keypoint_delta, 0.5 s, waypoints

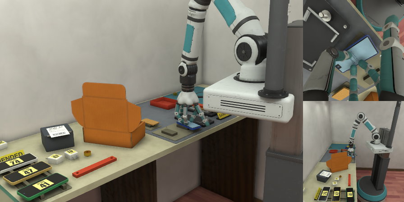R 157 561 1547, 0 100 0, -83 0 -56, 25, tips 0 -20 144, 100 -33 140, 12 16 145, -12 17 145, -98 -32 141. Base. Camera 600, -1 28 96, 100 3 0

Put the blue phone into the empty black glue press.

R501490495539501534460501467t500471502i512496490m517523502r483523502l489496491 B500500500
